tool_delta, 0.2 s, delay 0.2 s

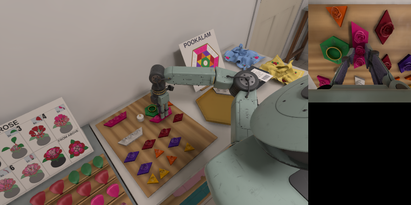R -42 716 676, 0 100 0, 61 0 -79, 27. Base. Camera 761, -8 68 72, 99 12 0

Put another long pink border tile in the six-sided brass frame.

R519504462499500499473
